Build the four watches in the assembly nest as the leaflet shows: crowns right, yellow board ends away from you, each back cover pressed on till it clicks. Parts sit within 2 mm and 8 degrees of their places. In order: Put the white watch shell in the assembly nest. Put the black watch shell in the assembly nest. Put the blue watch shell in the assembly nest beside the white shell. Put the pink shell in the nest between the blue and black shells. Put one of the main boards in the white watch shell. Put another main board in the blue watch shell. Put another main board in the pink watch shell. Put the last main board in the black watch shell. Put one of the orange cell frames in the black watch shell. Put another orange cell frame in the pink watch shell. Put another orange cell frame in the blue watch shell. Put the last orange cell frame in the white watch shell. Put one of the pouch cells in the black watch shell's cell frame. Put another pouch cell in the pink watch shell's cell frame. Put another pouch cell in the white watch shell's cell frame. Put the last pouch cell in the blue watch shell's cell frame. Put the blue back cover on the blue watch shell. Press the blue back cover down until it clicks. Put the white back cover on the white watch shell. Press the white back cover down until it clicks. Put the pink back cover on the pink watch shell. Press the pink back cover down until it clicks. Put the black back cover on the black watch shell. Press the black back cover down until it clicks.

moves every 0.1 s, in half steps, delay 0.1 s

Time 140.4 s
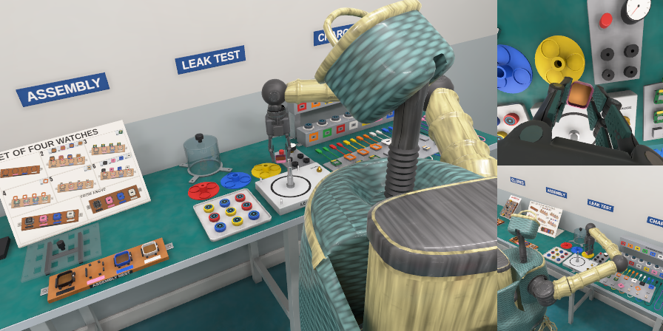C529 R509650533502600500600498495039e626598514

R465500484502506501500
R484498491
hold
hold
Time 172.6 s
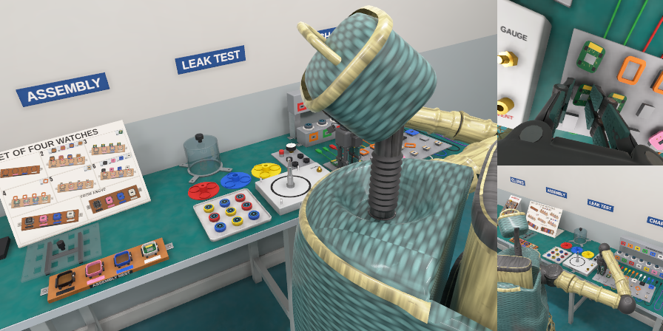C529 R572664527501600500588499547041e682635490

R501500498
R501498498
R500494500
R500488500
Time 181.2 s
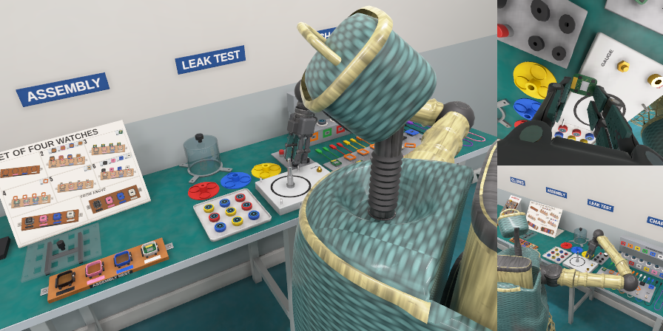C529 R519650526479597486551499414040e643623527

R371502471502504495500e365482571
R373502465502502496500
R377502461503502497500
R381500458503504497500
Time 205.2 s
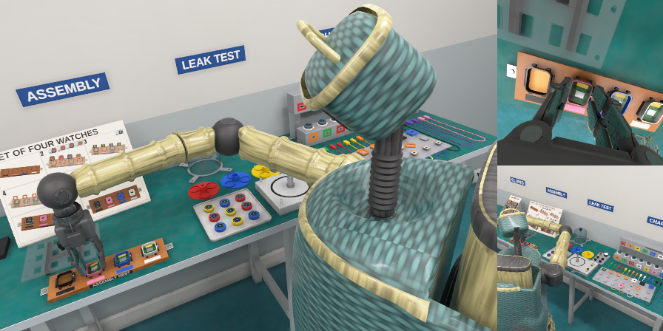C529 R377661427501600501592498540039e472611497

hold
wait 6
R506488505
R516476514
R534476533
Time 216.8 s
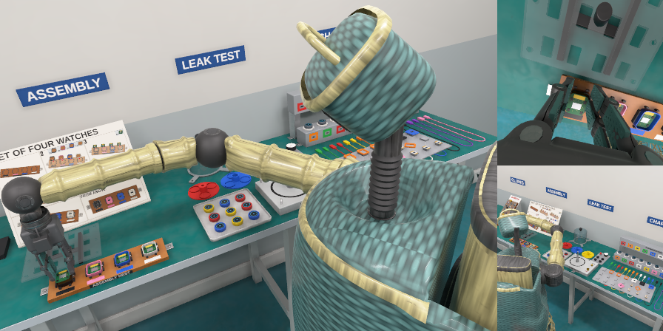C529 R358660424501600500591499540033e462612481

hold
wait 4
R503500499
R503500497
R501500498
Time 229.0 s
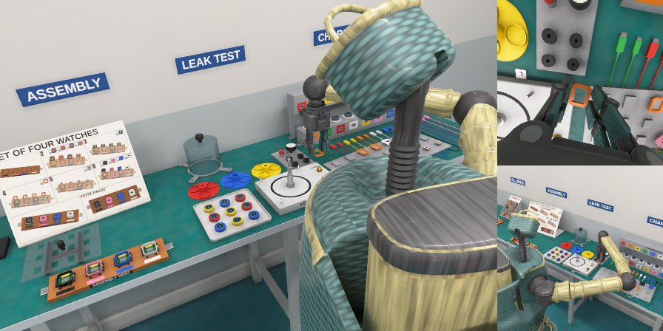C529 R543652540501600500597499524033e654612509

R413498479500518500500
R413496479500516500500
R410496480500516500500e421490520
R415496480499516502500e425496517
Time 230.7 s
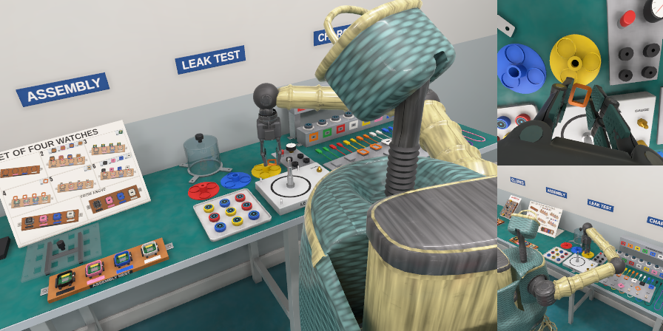C529 R505652532500600500600500498033e623609516

R500500500
R500500500499500497500
R500500500
R498500499 B500500502
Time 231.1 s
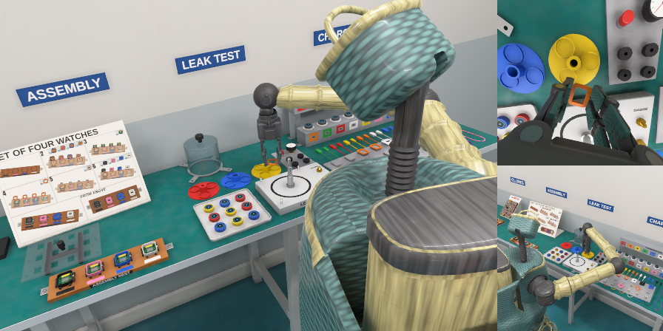C529 R505652532501600500600499498033e622609516

R498500499 B500500510
B500500521
R496500498 B500500533
R496500498 B500500543
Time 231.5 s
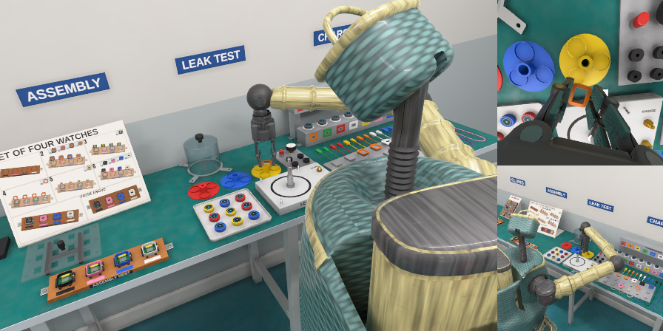C529 R495652529501600500600499504033e613609520

R496500498 B500500552
B500500560
B500500567
R498500499 B500500573
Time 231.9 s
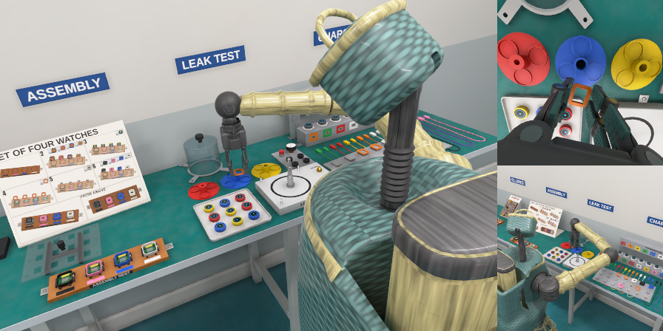C529 R467652516501600500598499521033e584609527

B500500577
B500500578
B500500579
B500500577
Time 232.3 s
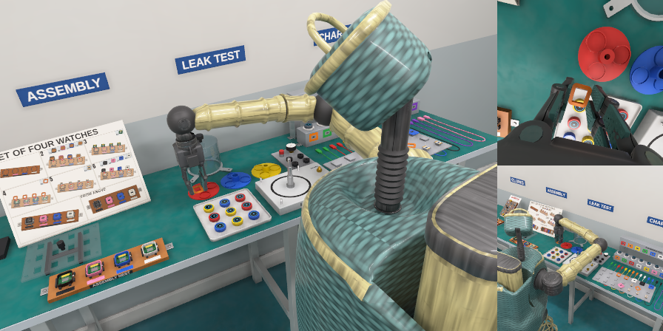C529 R433652491501600500590499544033e544609529

B500500574
B500500568
B500500562
R500498500499500502500 B500500554
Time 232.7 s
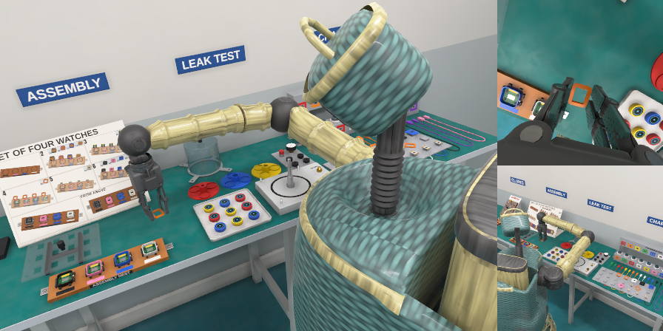C529 R409652462501600501579499561033e510609524

B500500545
R502500501 B500500535
R504500502 B500500525
B500500513
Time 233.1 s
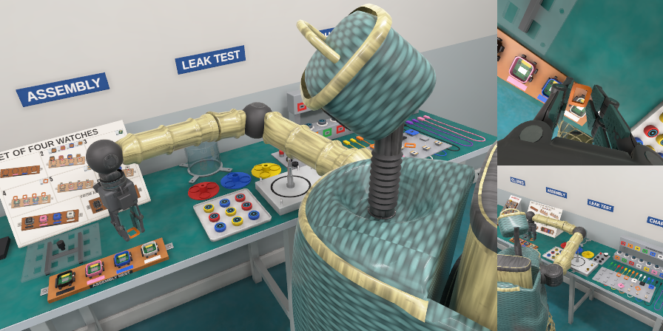C529 R399652445501600501571499570033e492609518

R503498503
hold
hold
hold
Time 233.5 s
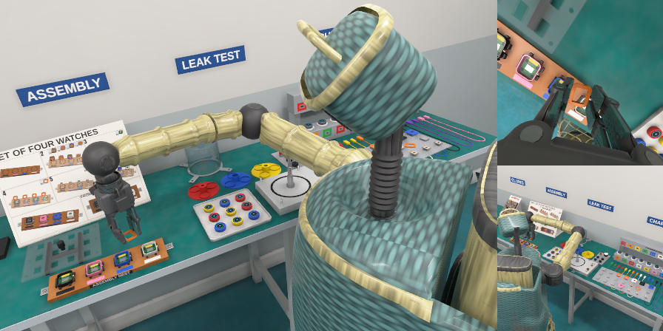C529 R399652445501600500571499570033e492609518

R485500489500504500500
R468500479500510500500
R445502462500516500500
R430504451500520500500
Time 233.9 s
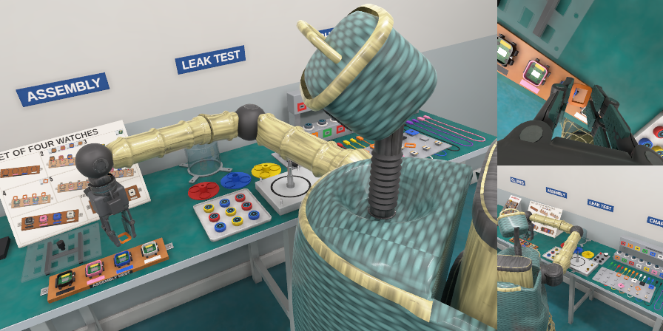C529 R390652439501600500577499564033e486608512

R423508448500520500500
R421512447501522503500e438506433
R423516448501522503500e441512432
R424520449499522502500
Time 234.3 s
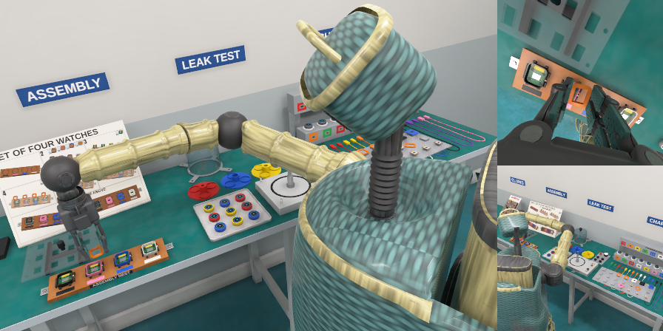C529 R375654430502600500585498552033e472609498

R429522453501520503500
R436522456501516503500
R455516469501512503500
R475510482499508502500
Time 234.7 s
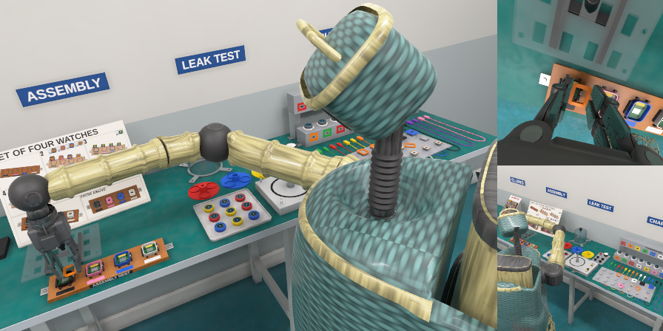C529 R362659421502600500591498541033e462610484

R490502493
hold
hold
hold
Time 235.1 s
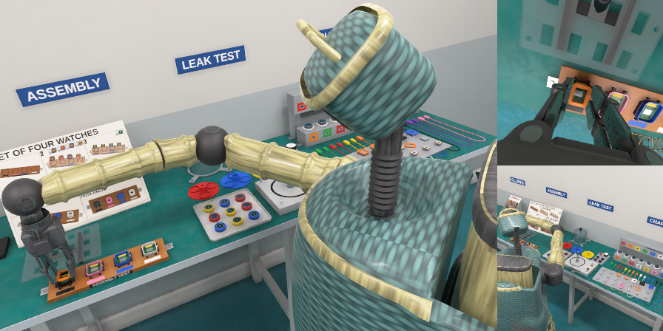C529 R360659420501600499592499540033e462611483

R500500500
R502500501
R502502501
R500504500502500501500
R499506497
R499506497
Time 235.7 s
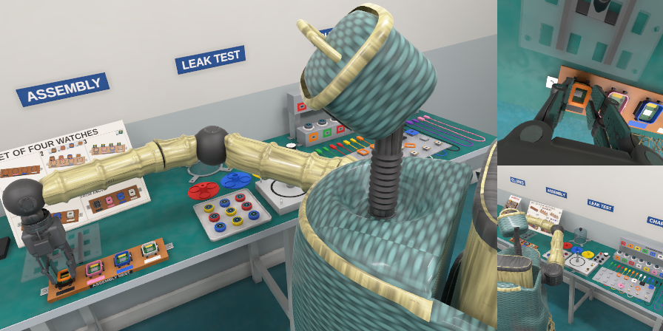C529 R361660420501600500592499540033e462611483

hold
hold
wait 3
R501500498
R500500496
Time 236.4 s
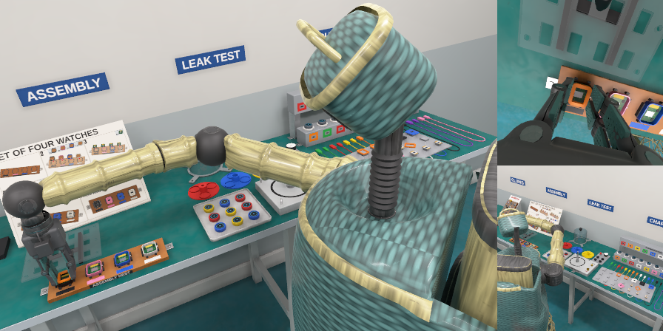C529 R360661420501600500592499540033e462611483

hold
R499500497
R500500500
hold
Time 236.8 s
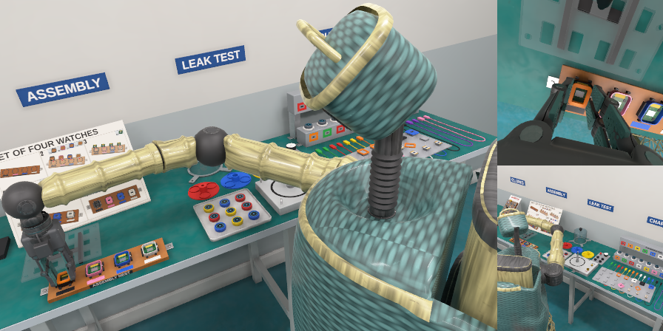C529 R360661420501600500592499540033e461611482

R500500500500500500510
R501500498500500500506
hold
R500498500
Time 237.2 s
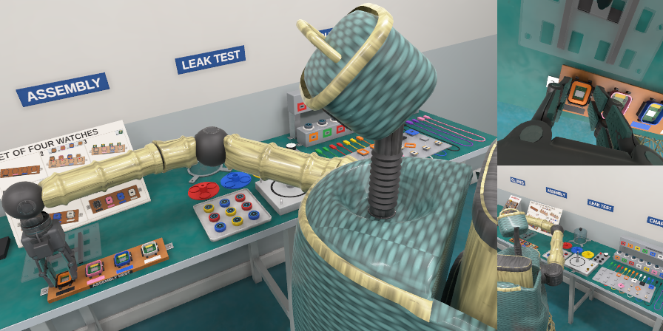C529 R360661419501600500592499540039e461611482

R499498502
hold
hold
R505488504500498500500
R513476510500496500500
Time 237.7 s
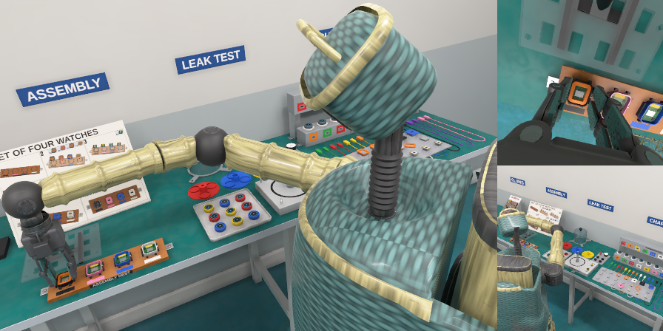C529 R360661420501600500592499540039e462610483

R530474526500494500500
R545482542500490500500
R559486559500486500500
R568484568501484498500e559504579
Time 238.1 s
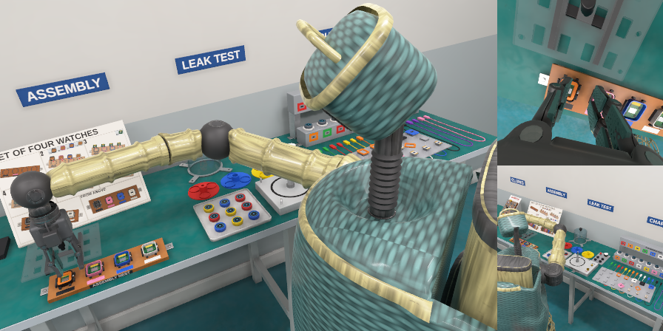C529 R370656428500600501588500547039e469608494

R575480573499482497500e562502578
R577482574499482497500e567496576
R575488573500482500500e568498572
R575494573501482498500e572504569
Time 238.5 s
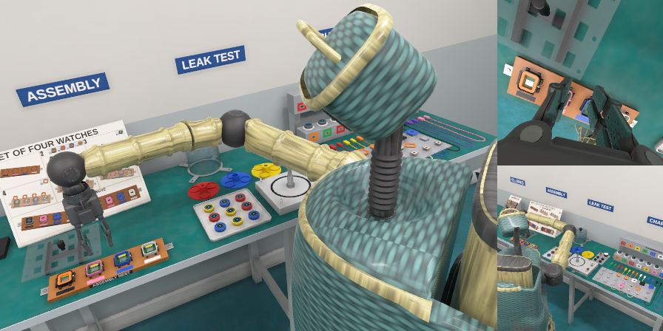C529 R384652442500600500582500557039e484608511

R576496575499484497500e574504566
R577496574499484497500e577504563
R577496574501482498500e580506560
R577498574501482498500e582508556
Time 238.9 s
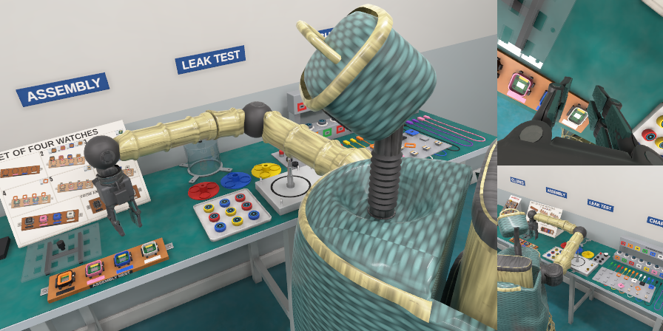C529 R400651457500600500574500567039e501609525

R575500573501482498500e584508553
R575500573501482498500e585512549
R571502567499484497500
R562504558499486497500
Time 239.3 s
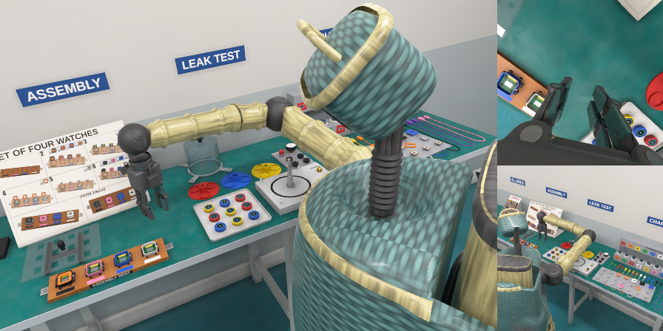C529 R417651473500600501565499576039e520611535

R543502541501490498500
R524500524501494498500
R510500511
hold
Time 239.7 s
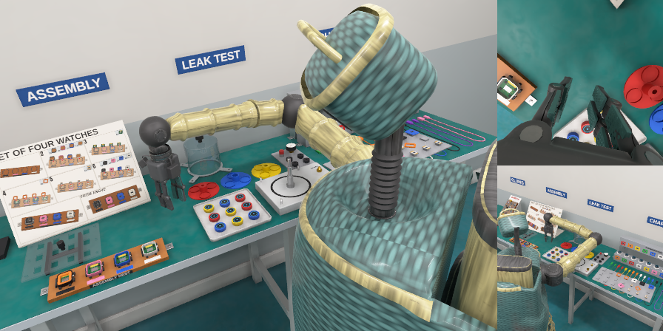C529 R425652481501600501559499580039e528612539

R500500500500500500500
hold
hold
B500500495
B500500485
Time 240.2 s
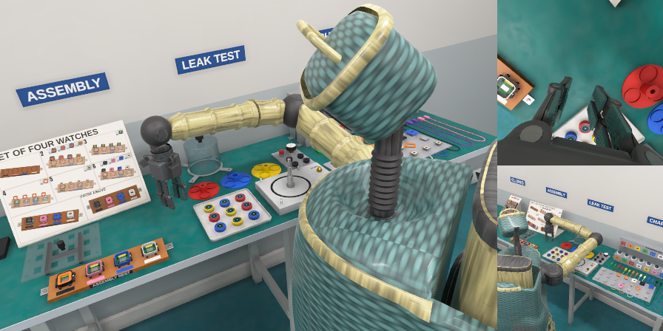C529 R425652481501600500560499580039e529612539

B500500472
R504498502 B500500461
B500500452
B500500443
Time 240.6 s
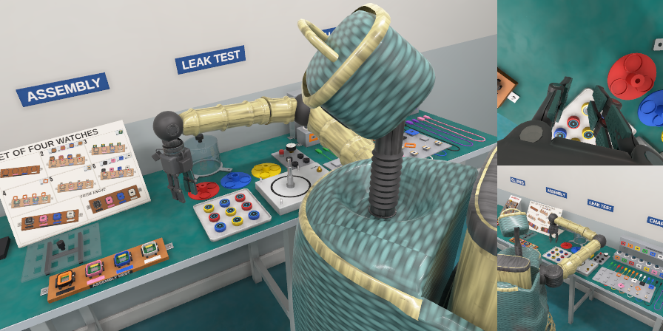C529 R437652493501600500567499574039e549612541

R500500500 B500500435
R502500501 B500500430
B500500425
B500500422
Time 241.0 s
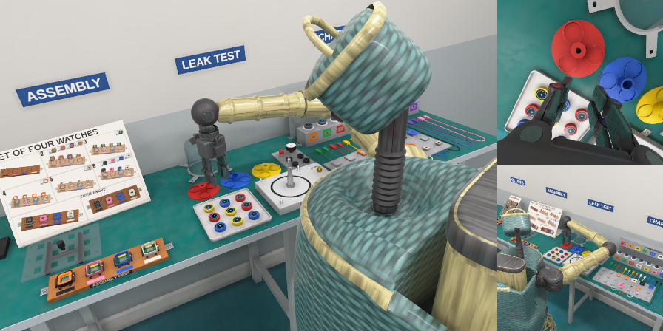C529 R466652514501600500580499560039e586612538

B500500422
B500500423
B500500425
B500500430
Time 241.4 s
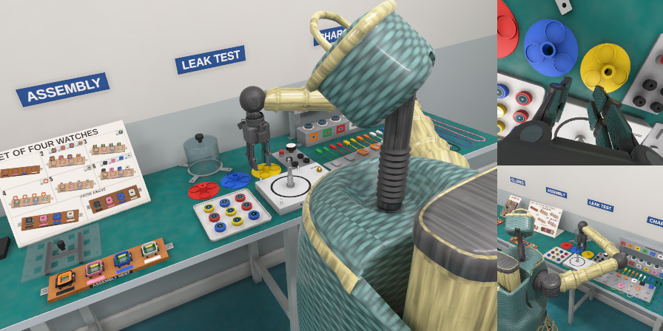C529 R509652532501600500593499537039e626612526

B500500435
B500500443
B500500452
B500500462
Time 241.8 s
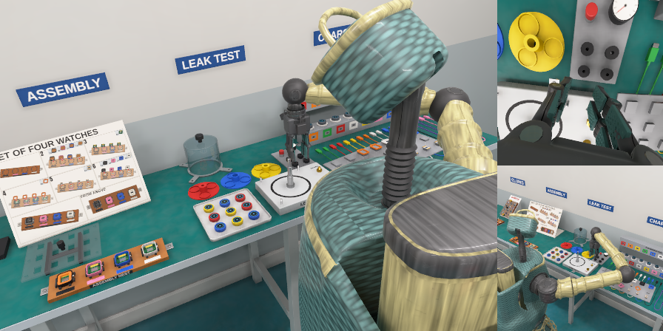C529 R536652537501600500598499521039e654612511

R496500498 B500500473
B500500484
R496500500
hold
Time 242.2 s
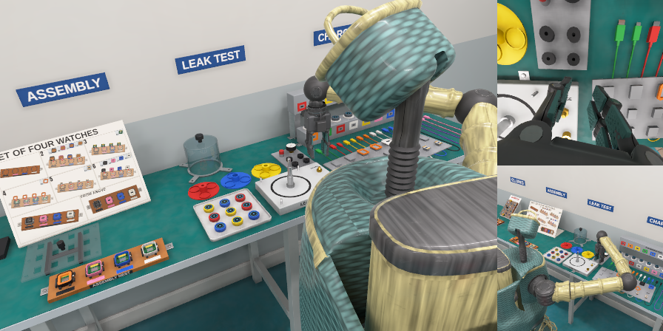C529 R548652538501600500599499514039e661612506

hold
hold
R517500506500496500500
R539500515500492500500
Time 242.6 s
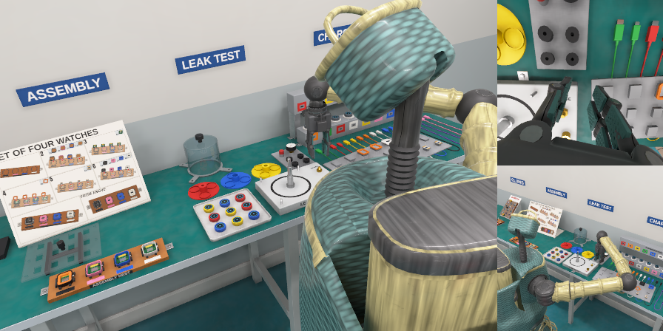C529 R548652538501600500599499515039e662612505

R565500527500486500500
R586502534500482500500e560512470
R593508537500480500500e566514464
R595514538500480500500e562516464
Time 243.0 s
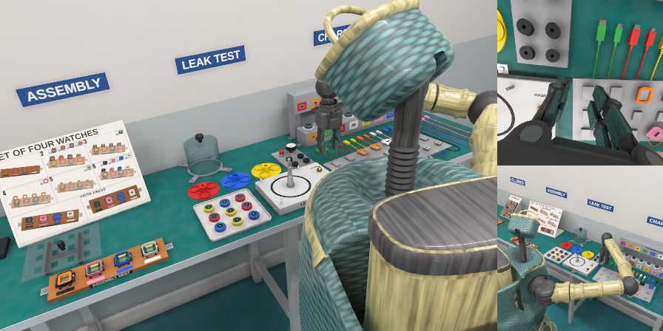C529 R563652544501600500597500526039e674614499

R593516537501480498500e558516464
R589520536501482498500e556516464
R584524533500484500500e548516467
R575522529500484500500e543512469
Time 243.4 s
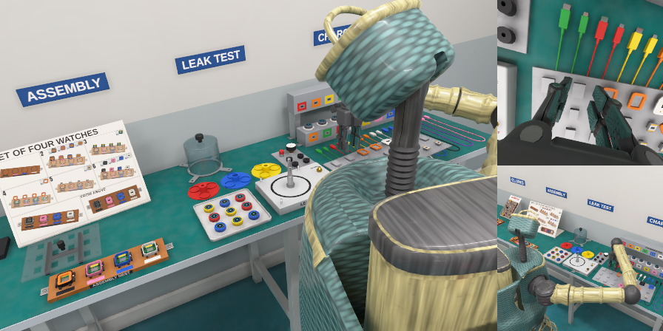C529 R583657552500600500592500540039e686617491

R552516521501488498500e527506479
R529508513e516506488
R511504505501498498500
hold
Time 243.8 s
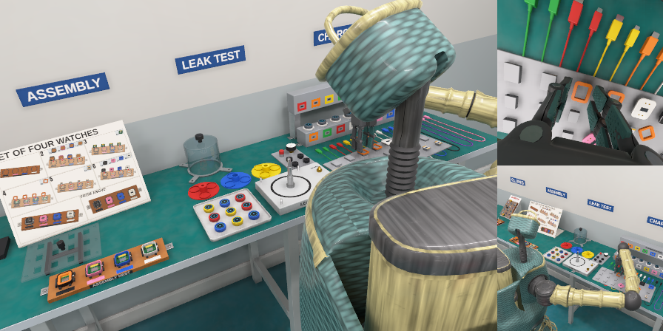C529 R594660556501600500589500546039e690619488

hold
hold
hold
R496498500
R496502500
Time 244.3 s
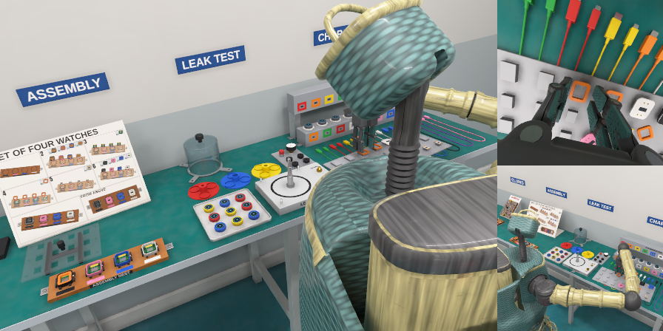C529 R594660556501600500589499546039e690619488

R498510499
R499514497
R499514497
R498510499502500501500
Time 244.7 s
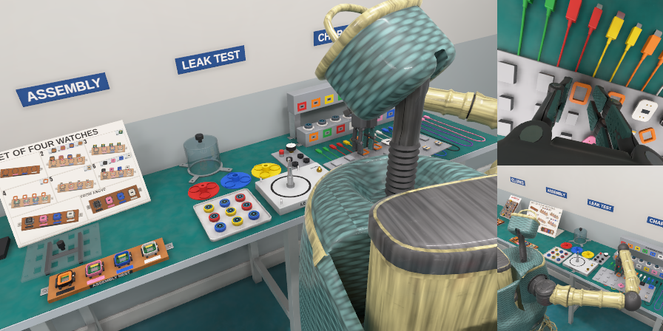C529 R593662556501600500589499546039e690620488

hold
R500502500
hold
R503500499500500500490
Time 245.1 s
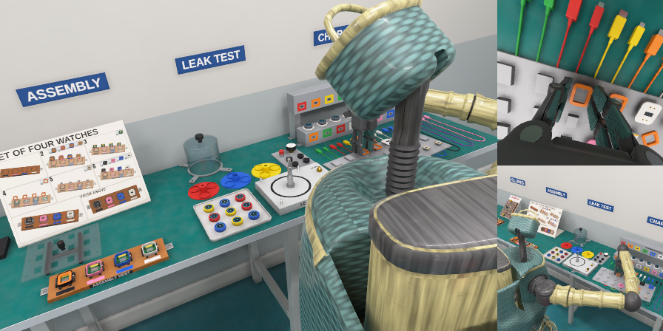C529 R593663556501600501589499546039e691620488

hold
hold
hold
hold
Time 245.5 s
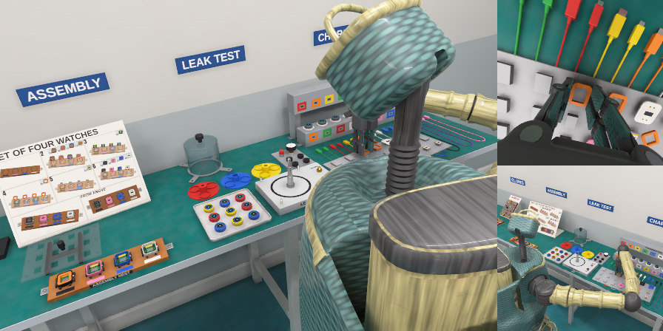C529 R594663556500600501589499546033e691620488

hold
R492488499500502500500
R485476495
R466474489500506500500
R442482483500510500500
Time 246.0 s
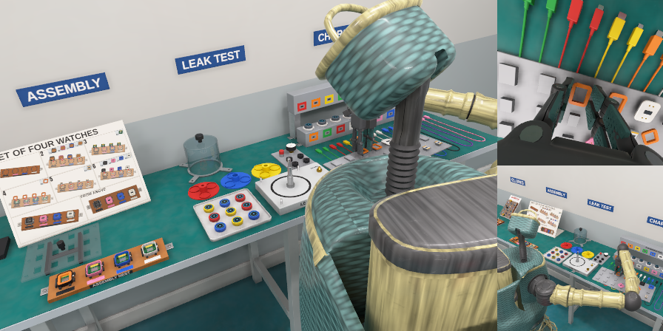C529 R590660555500600501590499544033e689618489

R422486478498514499500e454494534
R412484476498516499500e443494540
R407482474500516500500e441492539
R405480473502518501500
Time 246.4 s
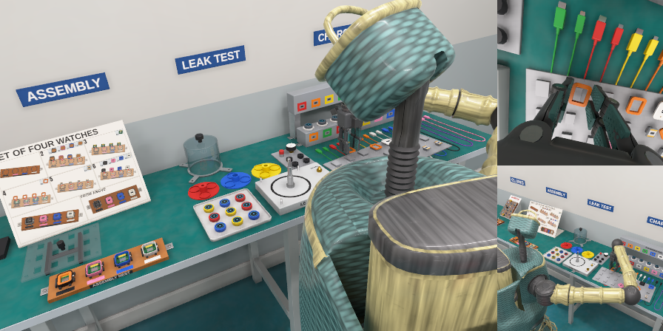C529 R575657551501600500594499535033e677616498

R405480473499518502500
R407478474499516502500
R405486473500516500500e430488534
R405494473500518500500e428496534
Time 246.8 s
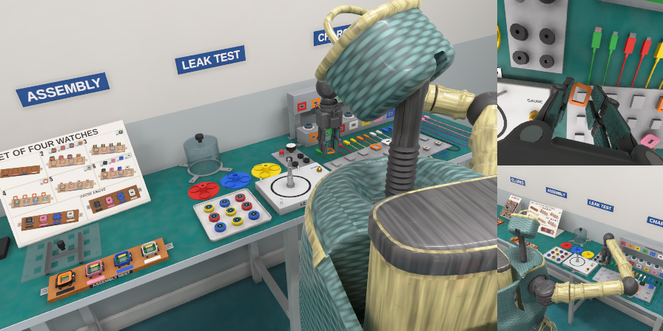C529 R551652544501600500598499521033e662612505

R405498473500518500500e425492530
R407498474500516500500e424492527
R406498471499516502500e421492526
R407496474499518502500e422488522
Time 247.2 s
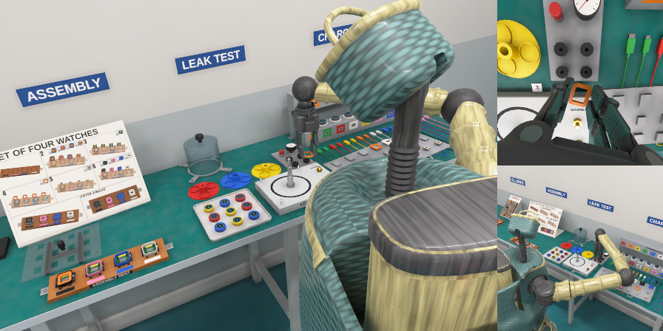C529 R533652540502600500600499510033e645610512

R407498474502518501500e419492521
R407498472502516501500e418494518
R413500474499516502500e424496514
R427500478499514502500
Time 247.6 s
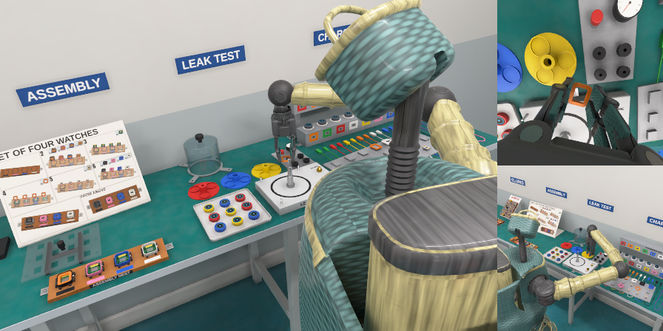C529 R513651534501600500600499496033e627609516

R449502486502510501500
R467500490502506501500
R485500495
hold
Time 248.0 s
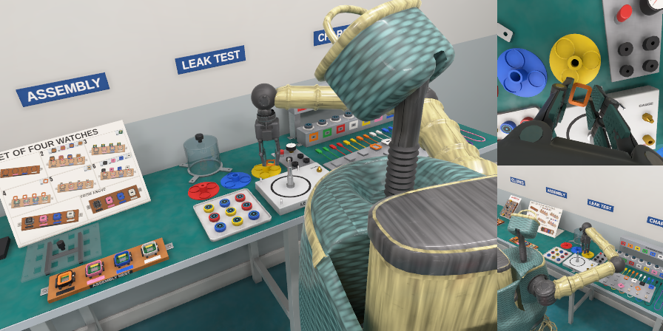C529 R503652531501600500599499490033e620608517

hold
hold
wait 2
R502500501
R504500502
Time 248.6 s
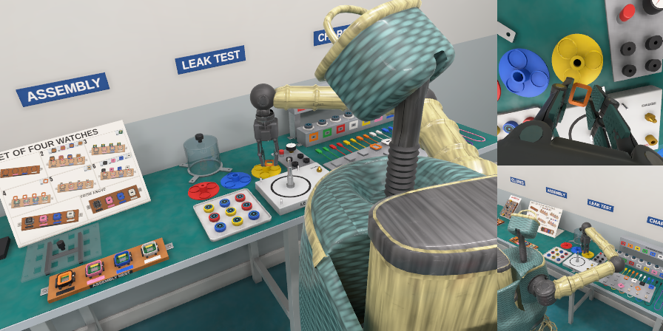C529 R503652531501600500599499490033e620608517

hold
hold
hold
R498498499 B500500502
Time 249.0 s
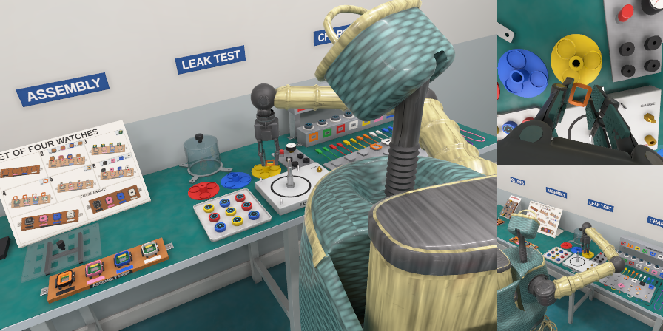C529 R503652531501600500599499490033e621608517

B500500510
B500500522
R496502498 B500500534
B500500544
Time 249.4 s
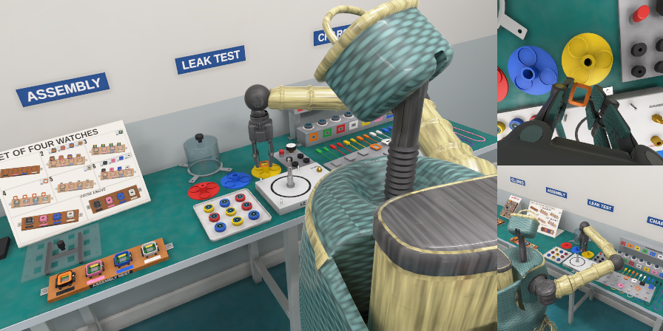C529 R490652527501600500600499497033e611608520

R496500498 B500500553
B500500562
B500500569
B500500574
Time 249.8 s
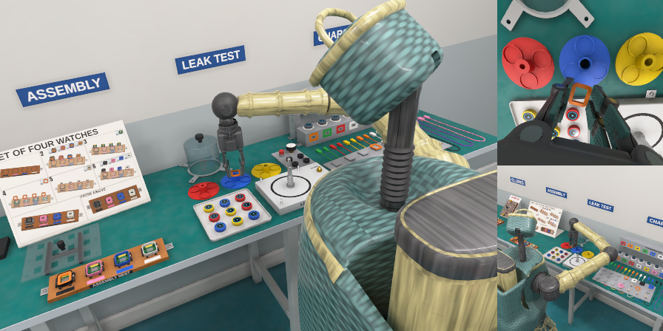C529 R460652511501600500599499517033e581608528

B500500576
R499500497 B500500578
B500500578
B500500576
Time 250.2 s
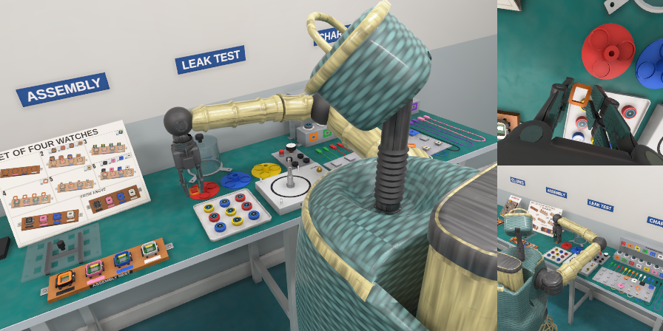C529 R431652488501600500593499536033e542608529

R500498500 B500500572
B500500566
B500500559
R502498501 B500500550
